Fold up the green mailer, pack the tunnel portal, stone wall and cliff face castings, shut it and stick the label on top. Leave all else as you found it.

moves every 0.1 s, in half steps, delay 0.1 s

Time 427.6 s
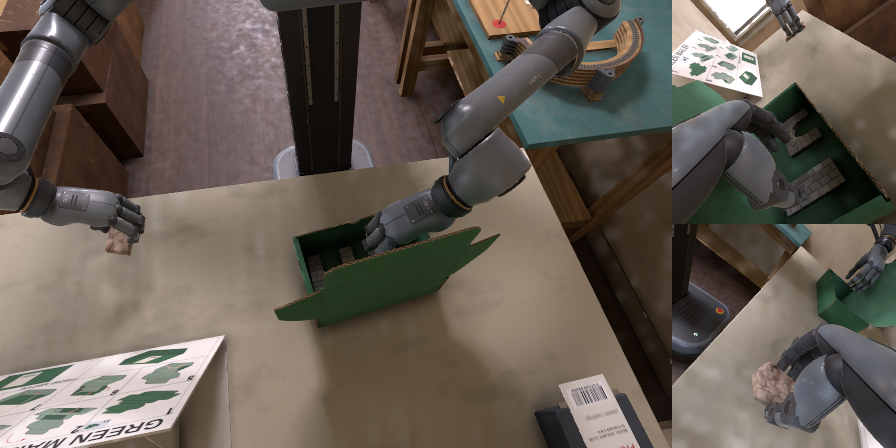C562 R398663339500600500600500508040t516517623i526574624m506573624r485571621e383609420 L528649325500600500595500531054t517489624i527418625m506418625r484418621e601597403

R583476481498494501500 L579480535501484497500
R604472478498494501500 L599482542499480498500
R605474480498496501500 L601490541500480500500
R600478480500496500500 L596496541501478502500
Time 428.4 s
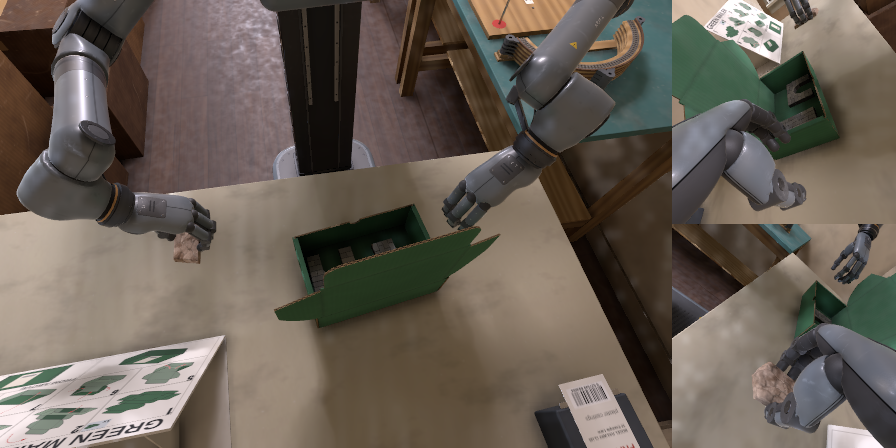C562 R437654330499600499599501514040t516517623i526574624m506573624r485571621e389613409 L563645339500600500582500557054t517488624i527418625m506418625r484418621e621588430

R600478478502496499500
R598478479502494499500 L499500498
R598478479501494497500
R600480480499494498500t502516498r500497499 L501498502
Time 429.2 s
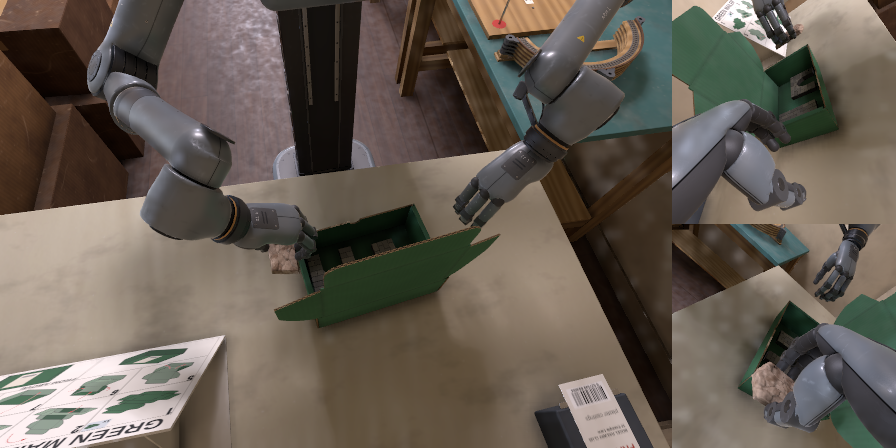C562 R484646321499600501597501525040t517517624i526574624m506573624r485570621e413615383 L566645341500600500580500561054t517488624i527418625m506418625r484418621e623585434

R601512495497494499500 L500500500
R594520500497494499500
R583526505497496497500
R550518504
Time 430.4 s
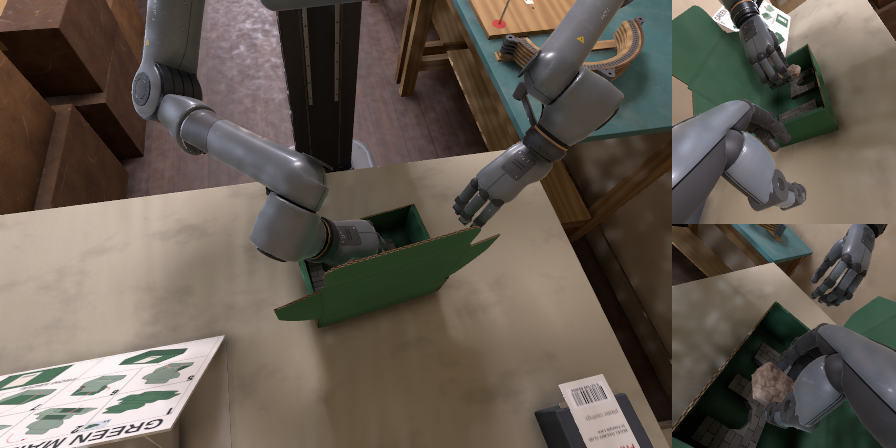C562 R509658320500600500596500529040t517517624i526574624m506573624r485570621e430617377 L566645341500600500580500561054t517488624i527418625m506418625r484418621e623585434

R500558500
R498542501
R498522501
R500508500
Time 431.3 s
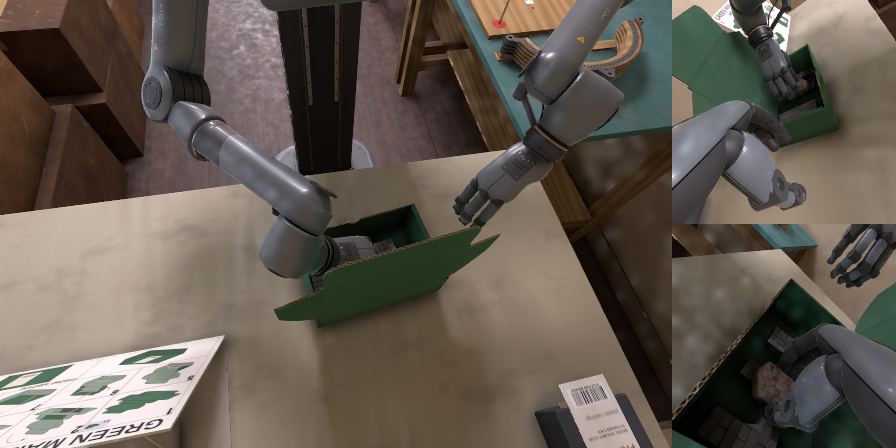C562 R509670320500600500596500529040t517517624i526574624m506573624r485570621e432620379 L566645341500600500580500561054t517488624i527418625m506418625r484418621e622585434

Ri500501500m500501500r500501500
Rt500499500i500502500m500502500r500502500
Rt500499500i500503500m500503500r500504500
Rt500498500i500503500m500503500r500504500
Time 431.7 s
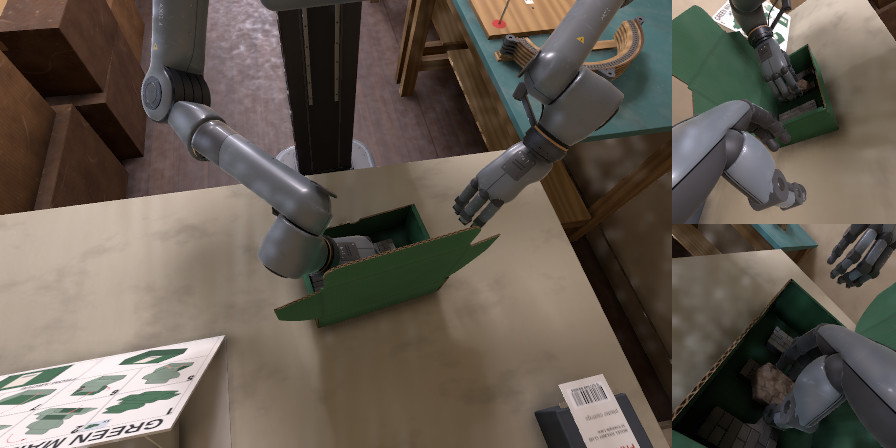C562 R509670320500600500596500529044t517515624i526576625m506575625r485572621e432620379 L566645341500600500580500561054t517488624i527418625m506418625r484418621e622585434

Rt500493500i501507500m500508500r499511500
Rt500495500
hold
hold
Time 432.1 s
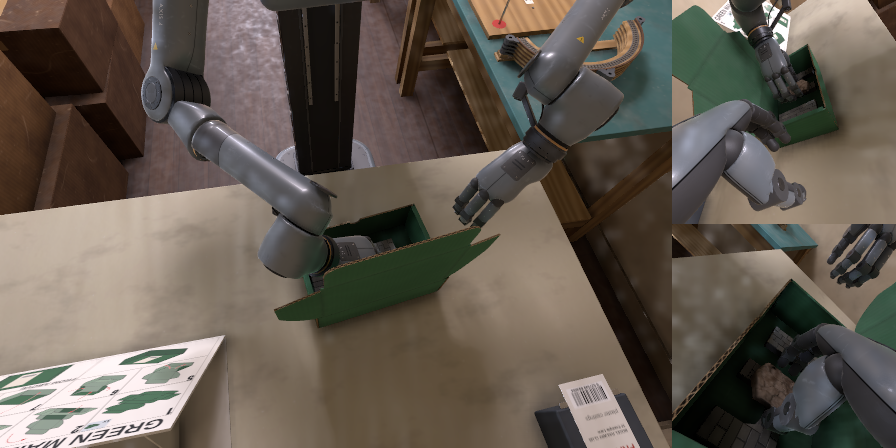C562 R509670320500600500596500529057t516510624i527583625m506583625r484583621e432620379 L566645341500600500580500561054t517488624i527418625m506418625r484418621e623585434

Rr500501500
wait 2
Rt500501500
R500488500
R500464500
R498434505
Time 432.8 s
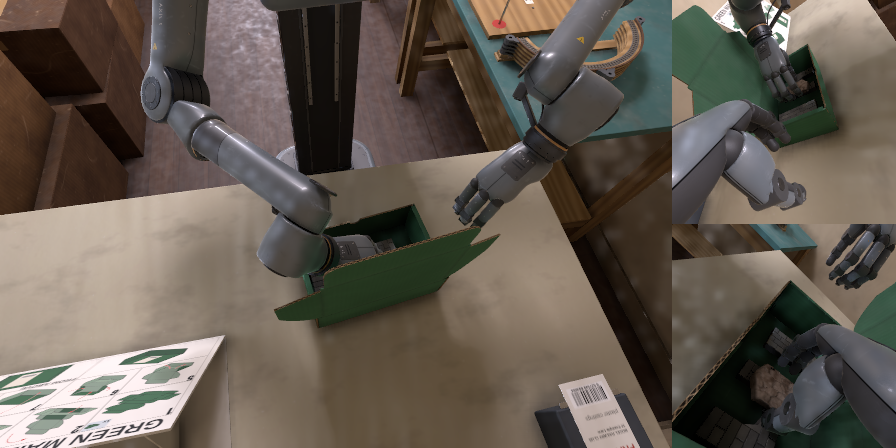C562 R509668320500600500596500529057t516510624i527583625m506583625r484583621e432620379 L566645341500600500580500561054t517488624i527418625m506418625r484418621e623585434

R496408511
R497416512
R498454510
R499486503
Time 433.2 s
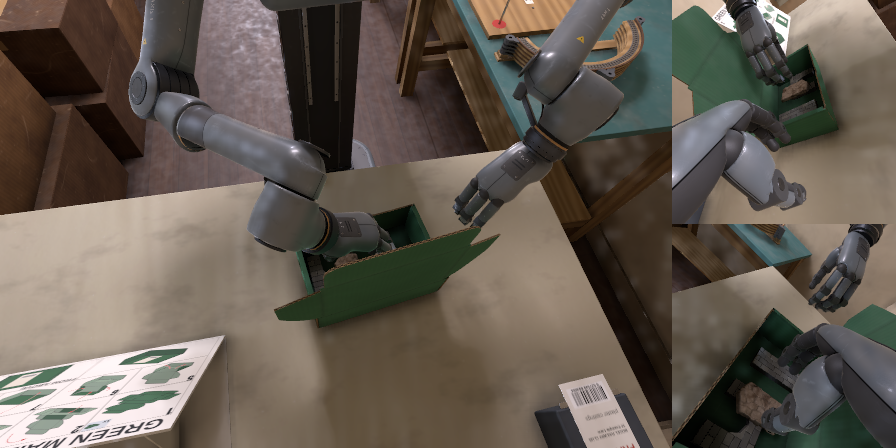C562 R508651322500600499596500529057t516510624i527583625m506583625r484583621e428617377 L566645341500600500580500561054t517488624i527418625m506418625r484418621e623585434

R500498500
hold
hold
R466474491500502500500
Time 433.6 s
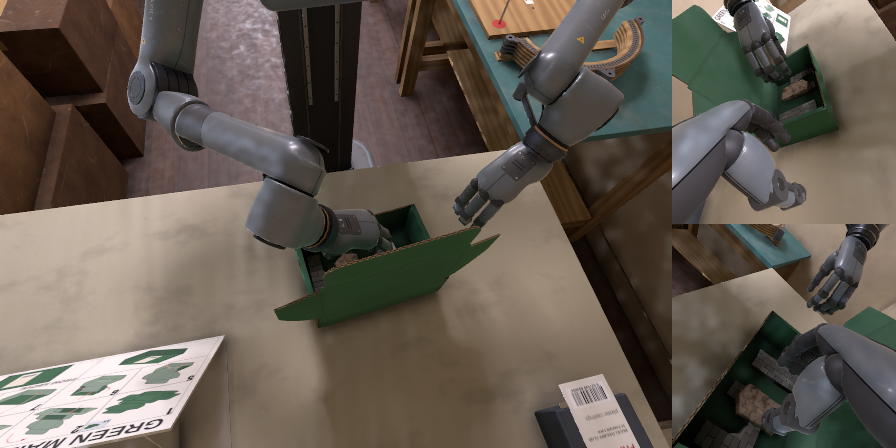C562 R508650322500600500596500529057t516510624i527583625m506583625r484583621e428617377 L566645341500600500580500561054t517488624i527418625m506418625r484418621e623585434

R428450481500506500500
R408450475500508500500
R404464474500508500500 L497498499
R403476473501508502500
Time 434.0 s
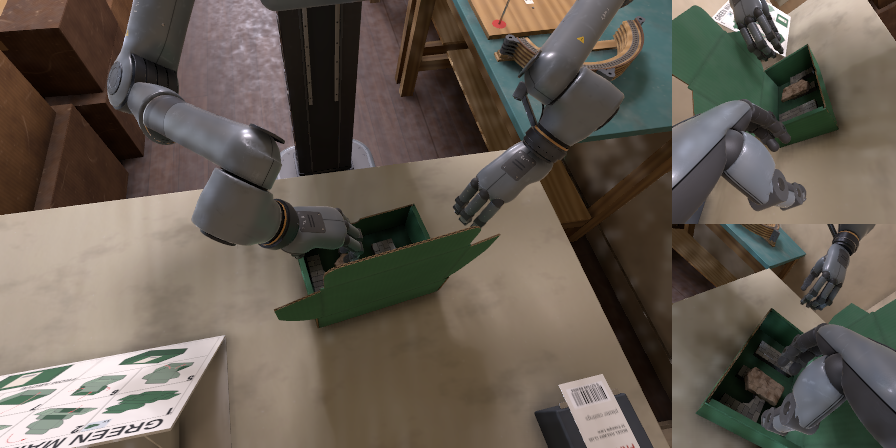C562 R493641318500600499597500525057t516510624i527583625m506583625r484583621e421614378 L566645341500600500580500561054t517488624i527418625m506418625r484418621e623585434

R405490472501508502500
R405504472500510500500 L503500501
R403516473500510500500 L501500502
R403534473501508502500
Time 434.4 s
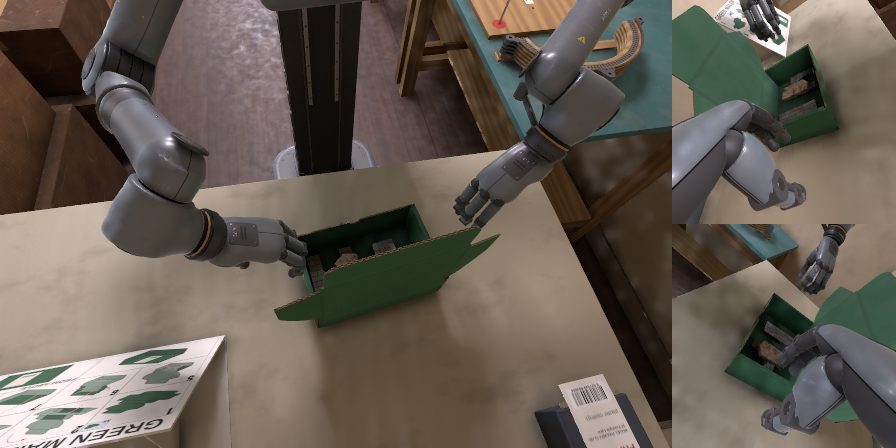C562 R472640312500600499598500518057t516510624i527583625m506583625r484583621e411611381 L566645341500600500580500561054t517488624i527418625m506418625r484418621e622585434

R410544474501508502500
R445532485
R482512493
hold
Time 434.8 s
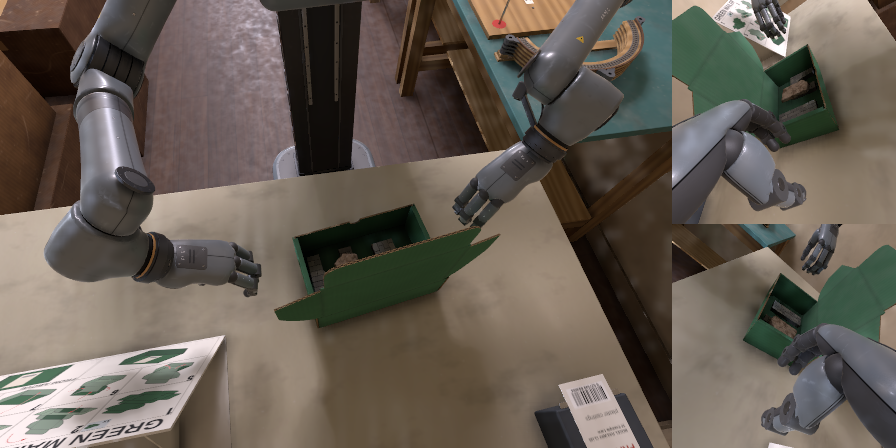C562 R456648307500600500599500514057t516510624i527583625m506583625r484583621e407610384 L566645341500600500580500561054t517488624i527418625m506418625r484418621e623585434

R503498501500500500500
hold
hold
hold
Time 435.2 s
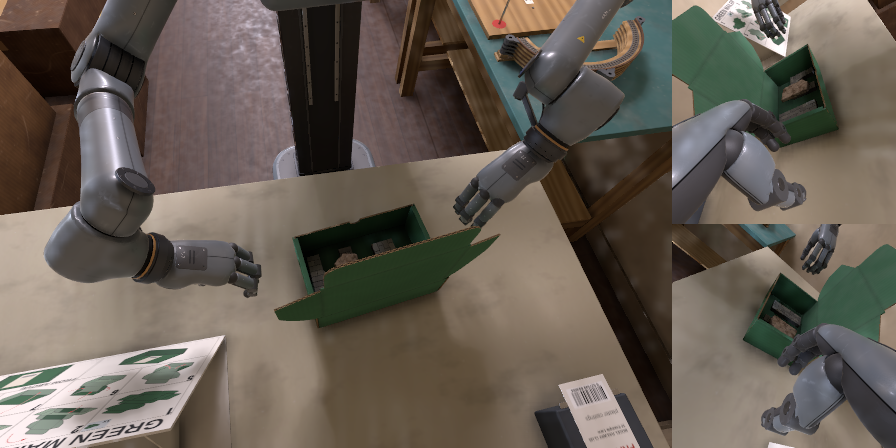C562 R456647307500600500599500514057t516510624i527583625m506583625r484583621e407610384 L566645341500600500580500561054t517488624i527418625m506418625r484418621e623585434

R500492500e498490501 L500492500e500490500
R501476502e498474501 L500476500e500476500
R501460502e498460501 L500460500e500462500
R498452501e498456501 L499450503e500454500
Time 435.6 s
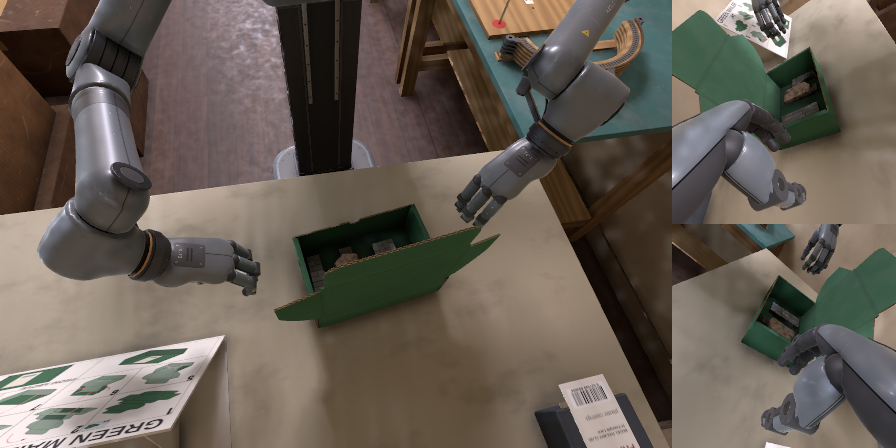C562 R456644307500600500599500514057t516510624i527583625m506583625r484583621e406608384 L566641340500600500580500561054t517488624i527418625m506418625r484418621e623583434

R498446501e499456498 L501446502e501454502
R500454500e500458500 L500454500e500458500
R502460499e500458500 L500462500e500460500
R500460500e500458500 L500460500e500458500
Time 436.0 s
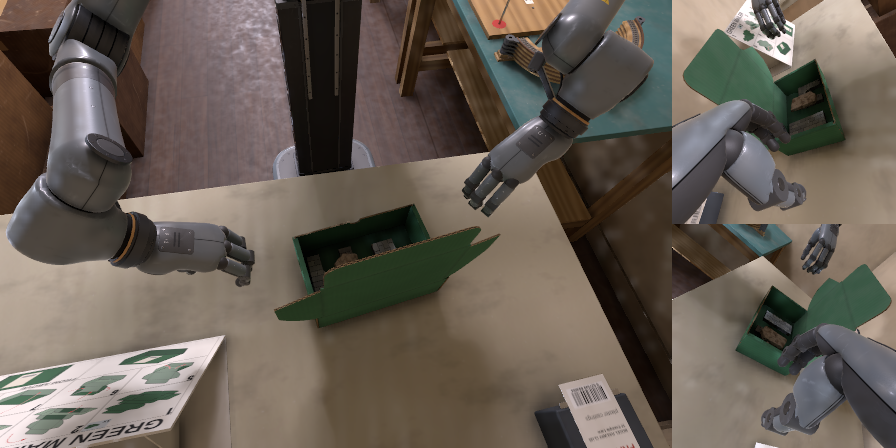C562 R456632307500600500599500514057t516510624i527583625m506583625r484583621e406596384 L566629341500600500580500561054t517488624i527418625m506418625r484418621e623571434

R500458500e500458500 L500458500e500458500
R500462500e500460500 L500462500e500460500
R500472500e501464502 L500474500e499466498
Re501480502 L500488500
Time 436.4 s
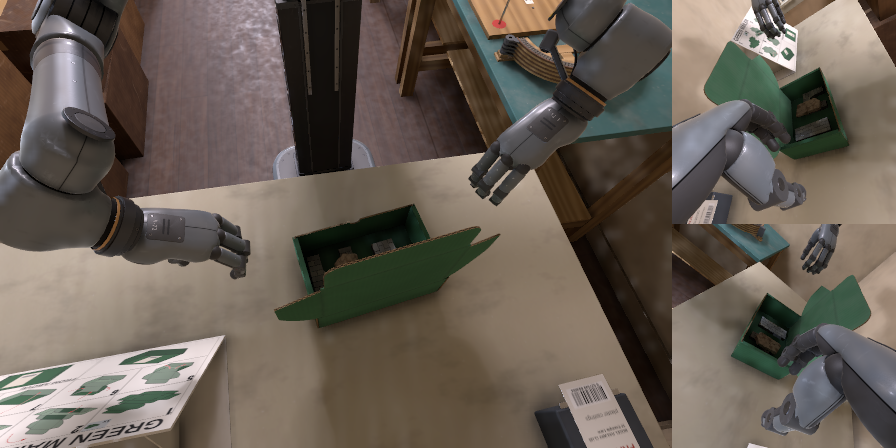C562 R456624307500600500599500514057t516510624i527583625m506583625r484583621e406589384 L566622341500600500580500561054t517488624i527418625m506418625r484418621e623564434

hold
hold
hold
hold
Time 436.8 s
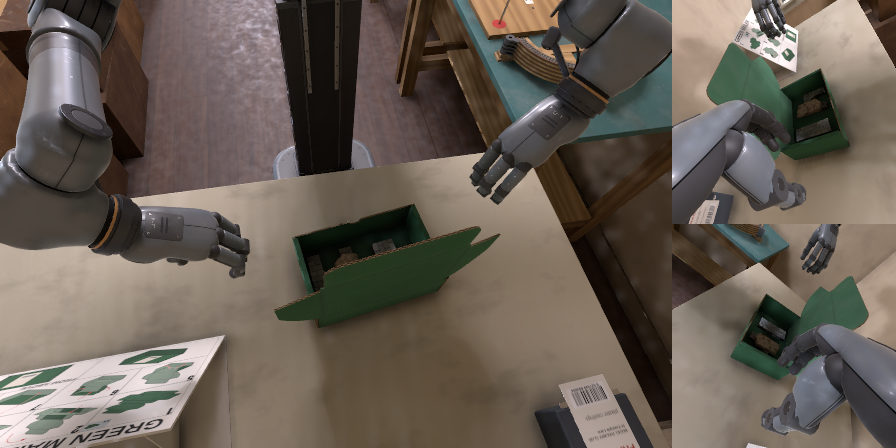C562 R456624307500600500599500513057t516510624i527583625m506583625r484583621e406586384 L566622341500600500580500561054t517488624i527418625m506418625r484418621e623562434

R499498503 L498498501 B501500501
B509500501
B522500501
B531500501
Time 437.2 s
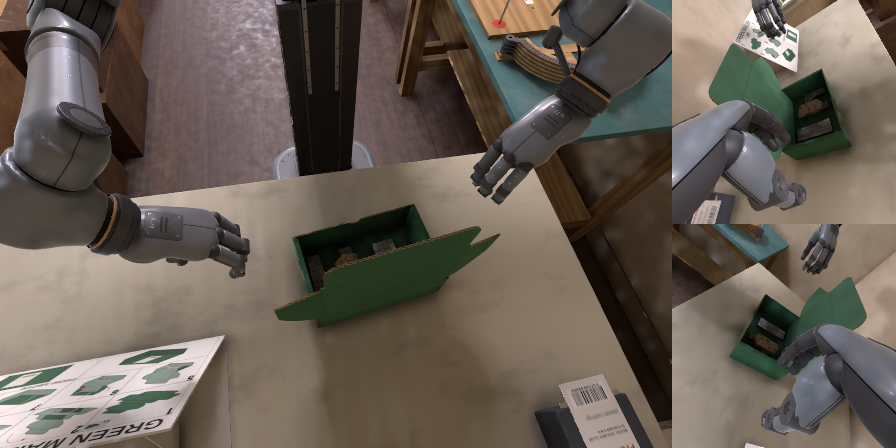C562 R457623306500600499599500514057t516510624i527583625m506583625r484583621e406586382 L566621339500600500579500561054t517488624i527418625m506418625r484418621e623562433

B529500500
B518500500
R498496505
hold
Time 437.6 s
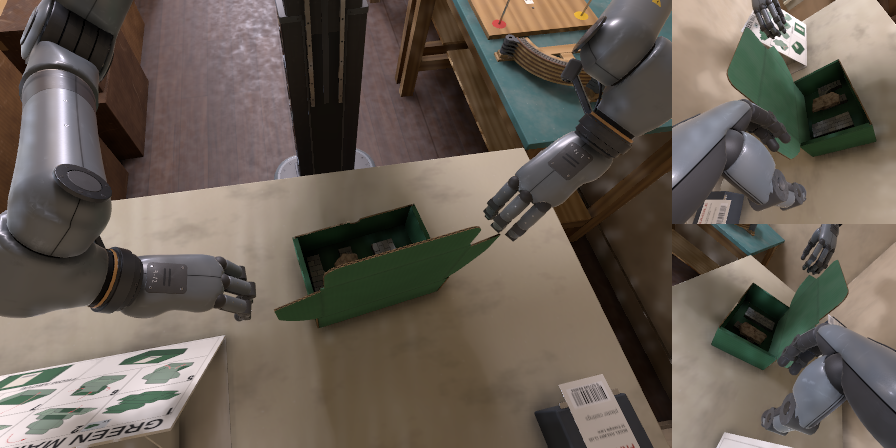C562 R460625292500600501599500514057t516510624i527583625m506583625r484583621e409586371 L569623325500600502579499561054t517488624i527418625m506418625r484418621e625562422

hold
hold
hold
hold
